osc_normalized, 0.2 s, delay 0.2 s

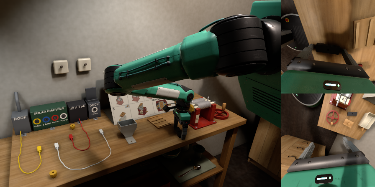R 579 -305 1193, 0 0 -100, 77 64 0, 100. L 466 114 868, 0 0 -100, 99 -14 1, 101. Base. Camera -281 598 1447, 86 -31 -40, -32 -95 3

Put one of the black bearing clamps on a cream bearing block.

[0.000, 0.000, 0.000, 0.000, 0.000, 0.000, -0.82, -0.001, 0.000, -0.007, 0.000, 0.000, 0.000, -0.26, 0.000, 0.000, 0.000]
